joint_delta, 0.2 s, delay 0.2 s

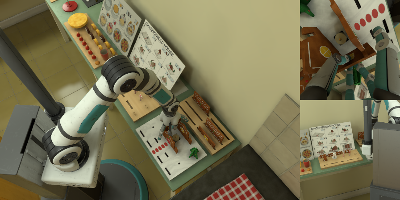R joints -37 46 111 0 22 -92, 444 288 88, 1 1 -100, -63 78 0, 4, tips 0 -10 146, 90 -29 145, 6 8 146, -7 8 147, -89 -29 145. Torso joints 865. Base. Camera 463 -302 1370, -9 50 -86, 99 9 -6

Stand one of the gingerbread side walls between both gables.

R500528489500482501496t500512493i500500500m494492494r505490494l500500500 B500500500
